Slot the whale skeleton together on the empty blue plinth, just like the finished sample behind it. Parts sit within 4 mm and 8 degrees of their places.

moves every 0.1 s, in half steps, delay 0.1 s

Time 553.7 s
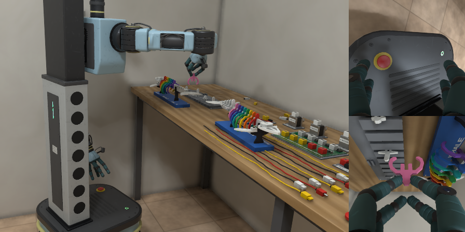C516 R523563688478582554408501460009t518487631i519512631m481508629r481492629e527520582 L412707669548585477556450433112t519566631i519434631m481434631r481566631e361589684

R402462427e479482432
R407480430
R427514446
R451540465
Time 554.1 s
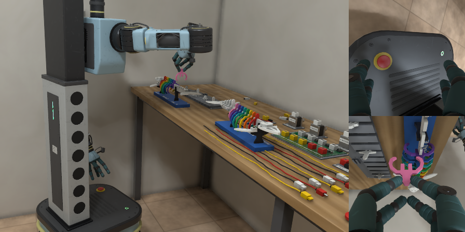C516 R508559676478582553408501460009t518487631i519512631m481508629r481492629e524518571 L412707669548585477556450433112t519566631i519434631m481434631r481566631e361589684

R475550483
R490538494
R497522498
hold
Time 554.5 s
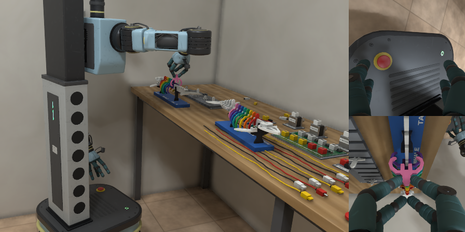C516 R505566674477582552408500460009t518487631i519512631m481508629r481492629e523520569 L412707669548585477556450433112t519566631i519434631m481434631r481566631e361589684

hold
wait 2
R496504500
R496508500
R496512500
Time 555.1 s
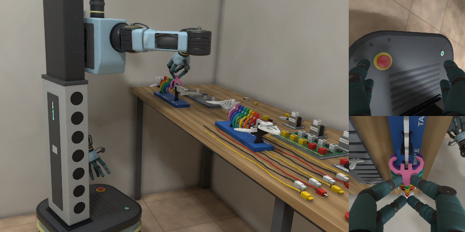C516 R505567674477582552409500460009t518487631i519512631m481508629r481492629e523521569 L412707669548585477556450433112t519566631i519434631m481434631r481566631e361589684

R498512499
R498512499
R498512499
R498512499
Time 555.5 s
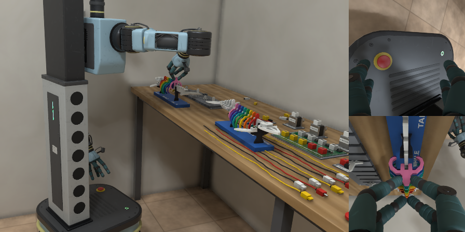C516 R505569674477582552409500460009t518487631i519512631m481508629r481492629e523521569 L412707669548585477556450433112t519566631i519434631m481434631r481566631e361589684

R498514499
R498514499
R497514501
R497512501
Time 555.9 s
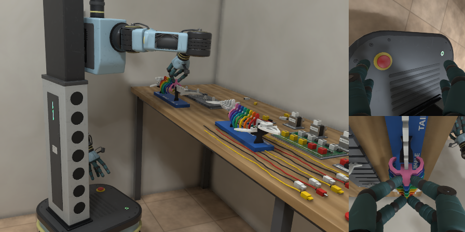C516 R505572674477582552409500460009t518487631i519512631m481508629r481492629e523522569 L412707669548585477556450433112t519566631i519434631m481434631r481566631e361589684

R497512501
hold
hold
hold
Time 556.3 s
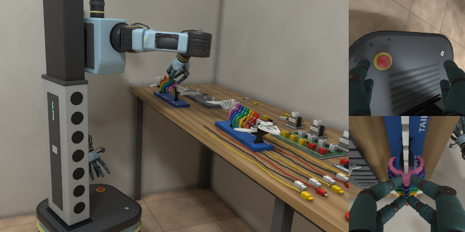C516 R505574674477582552409500460009t518487631i519512631m481508629r481492629e523522570 L412707669548585477556450433112t519566631i519434631m481434631r481566631e361589684

hold
Rt500502499i500497499
R498498499t500501500i500499500
Rt500498500i500502500m500502500r500498500
Rt500496500i500504500m500505500r500495500
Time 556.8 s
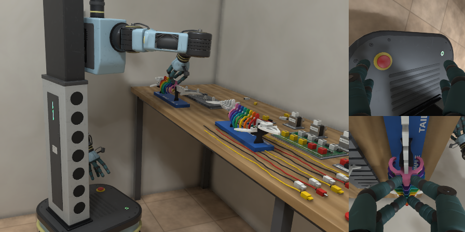C516 R505574674477582552409500460010t518486631i519513631m481508629r481492629e523522569 L412707669548585477556450433112t519566631i519434631m481434631r481566631e361589684

Rt500489500i500512500m500513501r500488501
Rt500489500i500512500m500514502r500486502
Rt500492500m500512502r500488502
Rm500508501r500492501
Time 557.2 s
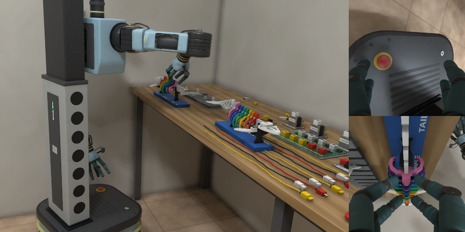C516 R505574674477582552409500460030t518476631i519523631m481519630r481481630e523522569 L412707669548585477556450433112t519566631i519434631m481434631r481566631e361589684

Rm500505501r500495501
hold
R498494499
R498484499
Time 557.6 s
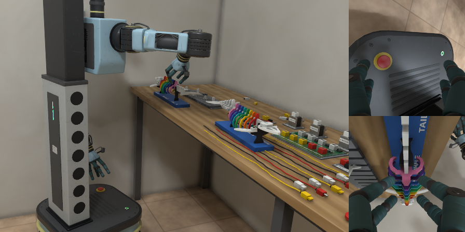C516 R505573674477582552409500460035t518474631i519526631m481525631r481475631e523522569 L412707669548585477556450433112t519566631i519434631m481434631r481566631e361589684

R502470504r500499500
R513454514
R529458533
R549478554
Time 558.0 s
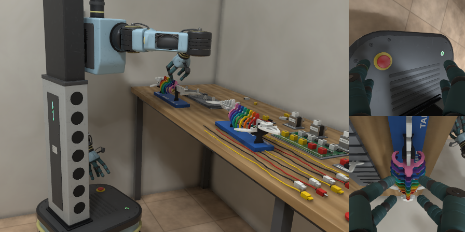C516 R506568675477582552408500460035t518474631i519526631m481525631r481475631e523521570 L412707669548585477556450433112t519566631i519434631m481434631r481566631e361589684

R565506570
R573526577e521502579
R574534580500502500500
R575536578
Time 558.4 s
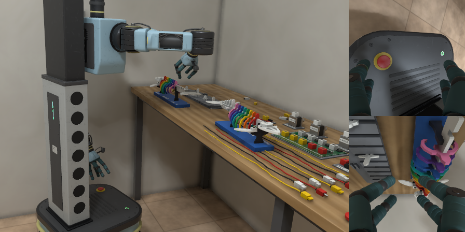C516 R517569687476582552409499459035t518474631i519526631m481525631r481474631e527521580 L412707669548585477556450433112t519566631i519434631m481434631r481566631e361589684

R573536577
R571538576
R563540567
R550544552
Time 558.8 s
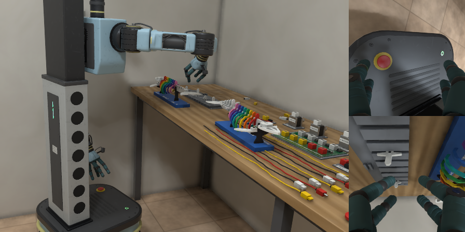C516 R532576702476582551409499459035t518474631i519526631m481525631r481474631e529524599 L412707669548585477556450433112t519566631i519434631m481434631r481566631e361589684

R534540534
R518534517
R506524506
hold
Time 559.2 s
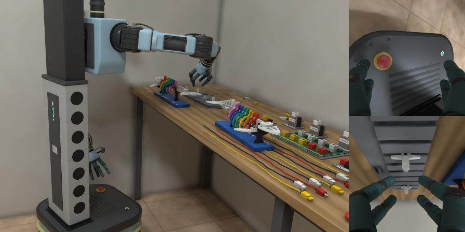C516 R536583706477582552408499460035t518474631i519526631m481525631r481474631e528528605 L412707669548585477556450433112t519566631i519434631m481434631r481566631e361589684

hold
hold
hold
R498510499502500501500t500511500i500488500m500488500r500512500
R498522499
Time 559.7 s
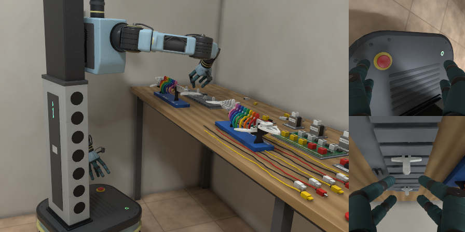C516 R536583706477582552408500460035t518475631i519526631m481525631r481474631e528528604 L412707669548585477556450433112t519566631i519434631m481434631r481566631e361589684

R498532499t500512500i500488500m500488500r500512500
R500530500t500502500i500496499m500496499r500504499
R498522499t500504499i500493498m500493498r500507498
Rt500501499i500498499m500498499r500502499
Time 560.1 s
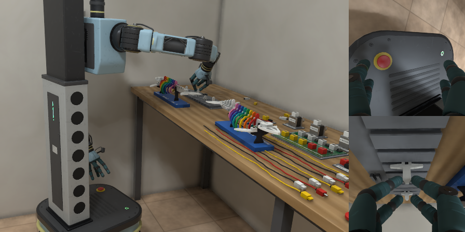C516 R536588706476582553408499460013t518486631i519514631m481513631r481486631e528530605 L412707669548585477556450433112t519566631i519434631m481434631r481566631e361589684

R498502499t500505499i500493498m500493498r500506498
Rt500504499
Rm500496499
hold
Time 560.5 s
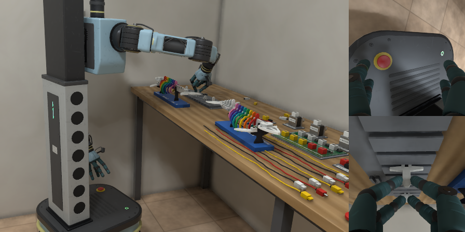C516 R536589706477582553408499460009t518487631i519512630m481507629r481492629e528531605 L412707669548585477556450433112t519566631i519434631m481434631r481566631e361589684

hold
R498488499
R498474499
R496446495
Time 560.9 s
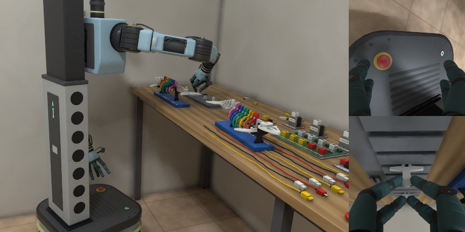C516 R536588706477582553408499460009t518487631i519512630m481507629r481492629e528530605 L412707669548585477556450433112t519566631i519434631m481434631r481566631e361589684

R489426487
R474414464
R456416440e505460431
R441432419e499464409
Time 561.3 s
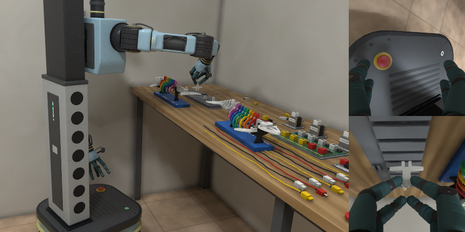C516 R534576703477582553408500460009t518487631i519512630m481507629r481492629e529526601 L412707669548585477556450433112t519566631i519434631m481434631r481566631e361589684

R433448405
R427460399
R425462398
R425464398497498501500
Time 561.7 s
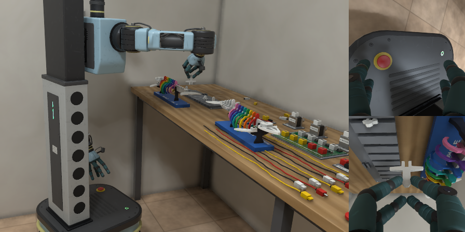C516 R523567687478582553408500461009t518487631i519512630m481507629r481492629e528521584 L412707669548585477556450433112t519566631i519434631m481434631r481566631e361588684

R427468402
R435480413
R448492430
R466506455
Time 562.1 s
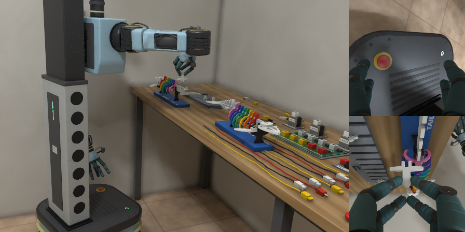C516 R511562671478582553408500461009t518487631i519512630m481507629r481492629e522520568 L412707669548585477556450433112t519566631i519434631m481434631r481566631e361588684

R483516478
R492516493
hold
hold
